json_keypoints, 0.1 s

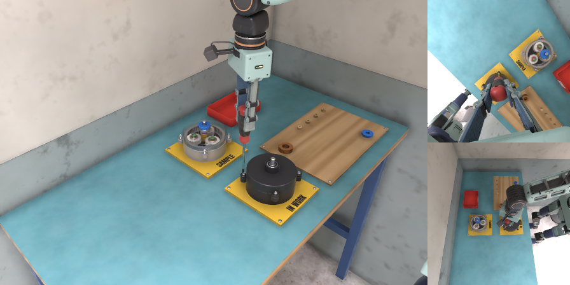R 548 141 1097, 1 0 -100, 91 -42 0, 31. Base. Camera 83 720 1583, 56 -57 -60, -72 -70 -1
{"arm": {"points": [547.5, 140.7, 1217.1, 525.1, 151.9, 1097.0, 571.1, 130.5, 1097.2]}, "base": [0.0, 0.0, 0.000]}

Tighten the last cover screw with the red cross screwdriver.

{"arm": {"points": [546.8, 140.6, 1217.2, 537.2, 140.7, 1097.1, 557.2, 141.8, 1097.2]}}
